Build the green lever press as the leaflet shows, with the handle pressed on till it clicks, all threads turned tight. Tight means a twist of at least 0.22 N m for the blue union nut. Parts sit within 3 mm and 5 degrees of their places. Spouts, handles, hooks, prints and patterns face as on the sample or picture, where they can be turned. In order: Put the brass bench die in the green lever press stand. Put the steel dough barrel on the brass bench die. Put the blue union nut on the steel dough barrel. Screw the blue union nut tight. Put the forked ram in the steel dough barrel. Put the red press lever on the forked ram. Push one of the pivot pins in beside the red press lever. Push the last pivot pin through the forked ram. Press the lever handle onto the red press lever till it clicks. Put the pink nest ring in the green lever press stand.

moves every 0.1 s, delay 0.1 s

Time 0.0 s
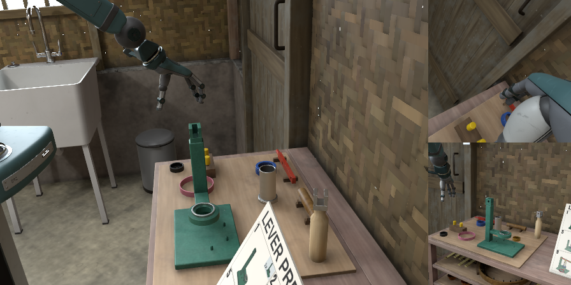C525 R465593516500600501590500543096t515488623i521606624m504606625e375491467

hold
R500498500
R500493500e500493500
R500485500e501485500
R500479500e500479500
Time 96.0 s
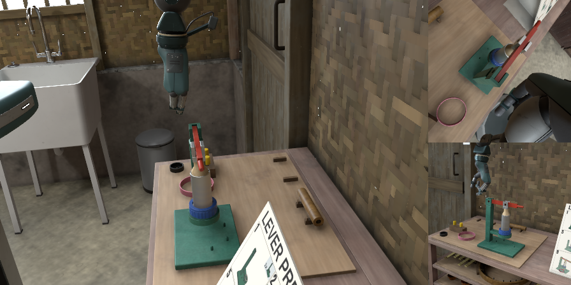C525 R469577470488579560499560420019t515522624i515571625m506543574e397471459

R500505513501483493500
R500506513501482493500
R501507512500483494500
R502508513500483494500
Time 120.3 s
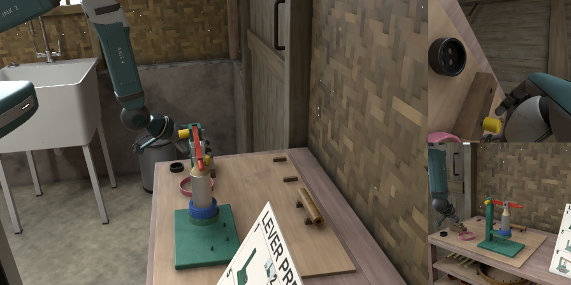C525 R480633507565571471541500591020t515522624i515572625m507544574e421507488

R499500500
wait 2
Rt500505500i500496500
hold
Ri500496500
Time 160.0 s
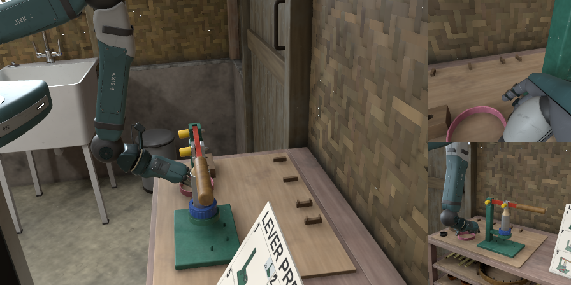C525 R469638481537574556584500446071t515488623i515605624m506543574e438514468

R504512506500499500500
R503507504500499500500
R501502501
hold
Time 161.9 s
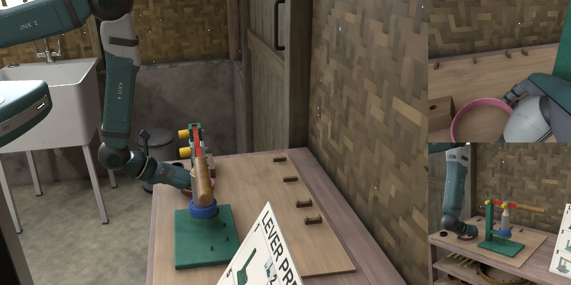C525 R471643484535574557585500447058t515496625i515596626m506543568e439519469

R499486499
R494484496500501500500m500500497
R489486491500502500500
R480488484500504500500
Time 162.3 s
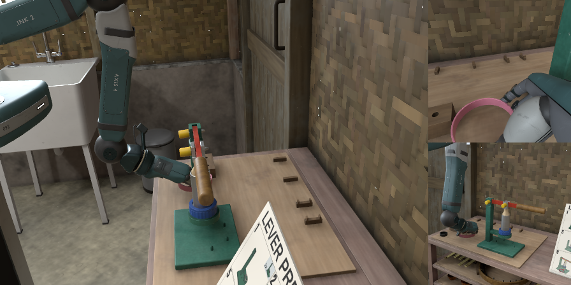C525 R469637482536574556584500446058t515496625i515596626m506543564e438513468

R473490477500505500500m500501499
R470492468500508500500
R471492461500511500500
R477493456500513500500
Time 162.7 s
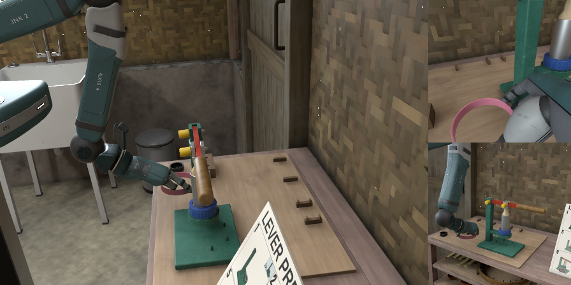C525 R459633471541574553579500438059t515496625i515596626m506544563e438511462

R483495452500515500500
R488498449500516500500
R491501449500516500500
R494505449500515500500
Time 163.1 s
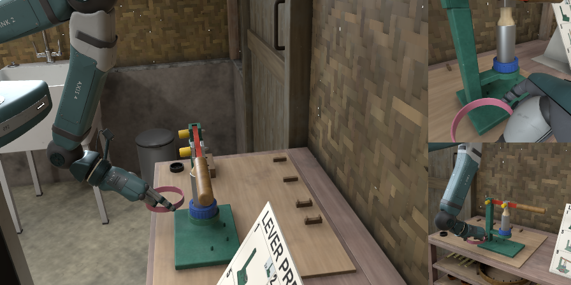C525 R452631447553574541561500421059t515496625i515596626m506544563e437512440

R496508451499515500500
R498509458500512500500
R502508468500508500500
R508506480499504500500
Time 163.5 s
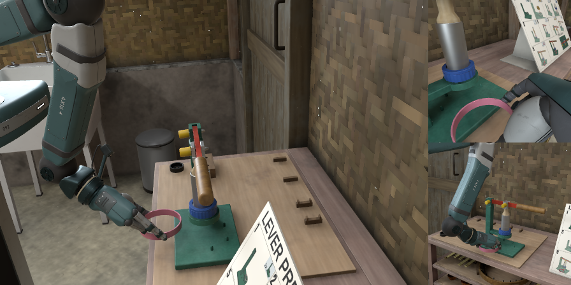C525 R452635429560574531546500411059t515496625i515596626m506544563e434515426

R515506488
R522505495500499500500
R525504499500498501500
R523503500500497501500
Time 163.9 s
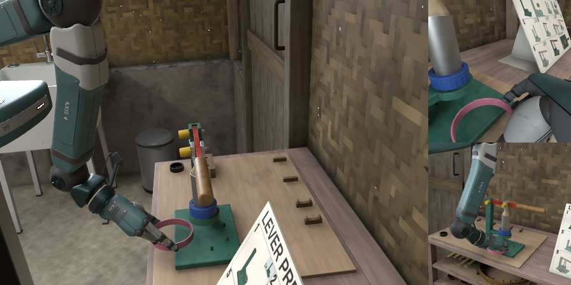C525 R461637427559574531547500412059t515496625i515596626m506544563e434514427

R518502501500498500500
R510501501
hold
hold
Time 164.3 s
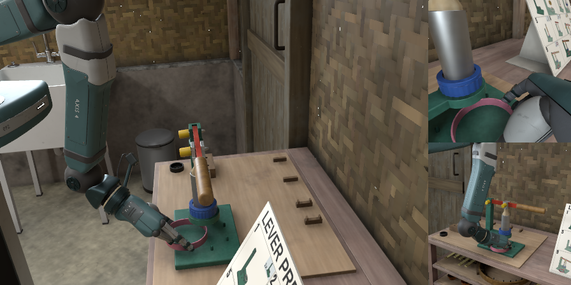C525 R466638427558574532548500412059t515496625i515596626m506544563e435514428

hold
hold
R505500500500499500500
R510500501
R513500501500499500500
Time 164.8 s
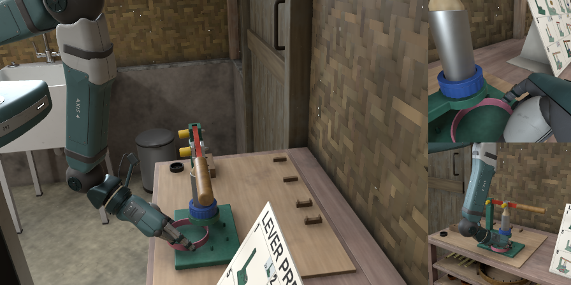C525 R468638427558574533549500413059t515496625i515596626m506544563e435514429

R513501501500498500500
R511502501
R507502501
R504501500
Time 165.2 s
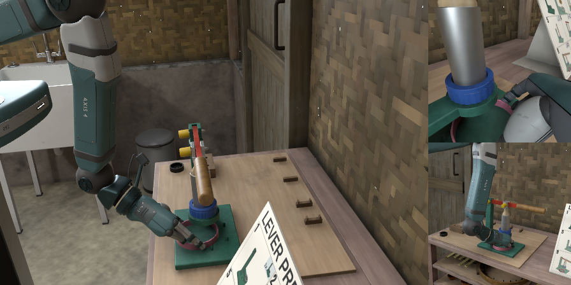C525 R472638428558574534550500414059t515496625i515596626m506544563e435514430

hold
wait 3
R499500500
hold
hold
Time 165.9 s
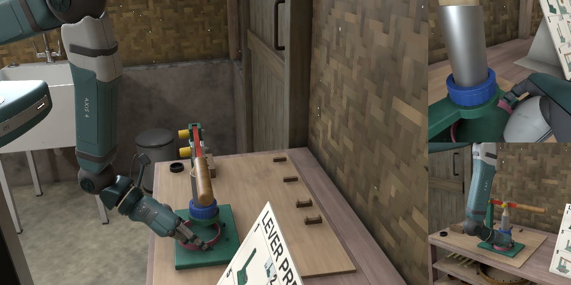C525 R473639428558574534551500414059t515496625i515596626m506544563e435514430

hold
Rt499504501i500496501
Rt501500500i500499500
Rt500498500i500502500
Rt500496500i500504500
Rt500494499i500507499m500499503
Rm500500506
Rm500500506
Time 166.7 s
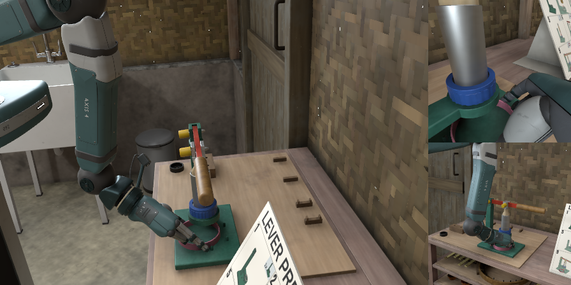C525 R473639428558574534551500414068t515490624i515603625m506544565e435514430

Rm500500506
Rm500500505
hold
Rm500500502
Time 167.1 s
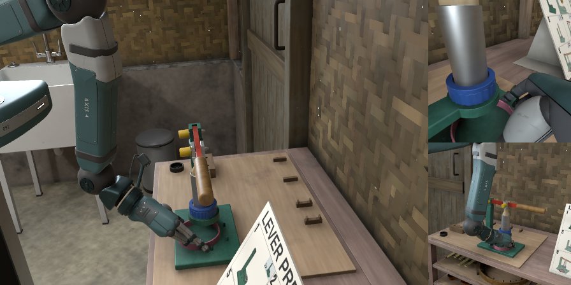C525 R473639428558574534551500414070t515489623i515603624m506544573e435514430

hold
Rm500500501
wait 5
R495501496500501500500
R489501491500503500500
R486500485500505500500
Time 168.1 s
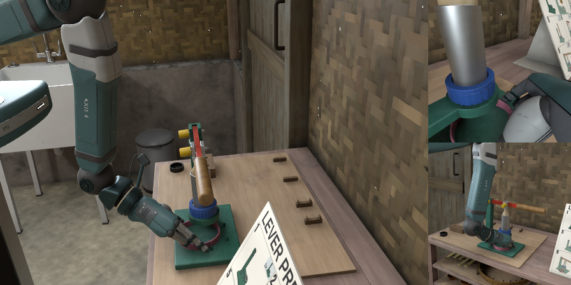C525 R471639427558574533549500413070t515489623i515603624m506544574e435515429

R486500480500506500500
R490500478500506500500
R495500479500505500500
R501500485500503500500
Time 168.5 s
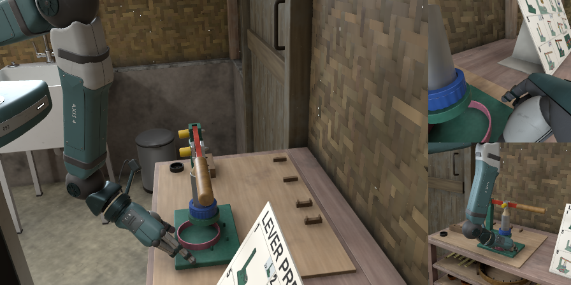C525 R467639418561574528542500409070t515489623i515603624m506544574e432515422

R505500492
R508500497
R509500499500499500500
R509500500
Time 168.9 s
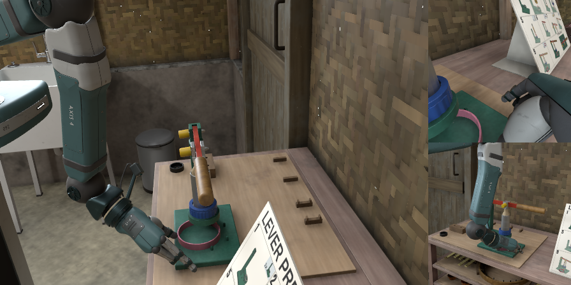C525 R469639415561574527541500409070t515489623i515603624m506544574e432514422

R508500501500499500500
R505499501
R502499500
hold
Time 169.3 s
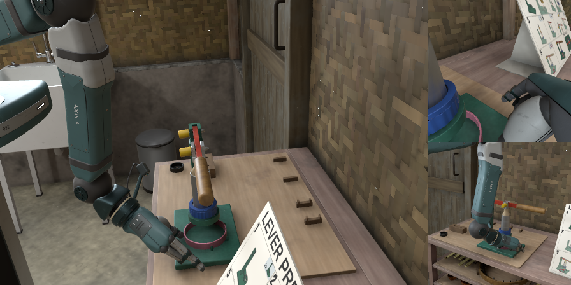C525 R472639415561574528542500409070t515489623i515603624m506544574e432514423

hold
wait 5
R493498500
R486495499500501500500
R481492498500502500500
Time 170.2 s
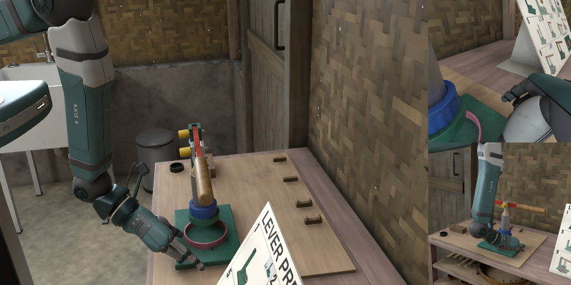C525 R470638415561574527541500409070t515489623i515603624m506544574e432513422

R478488498500503500500
R476480498500503500500
R475473499500503500500
R475470499500504500500
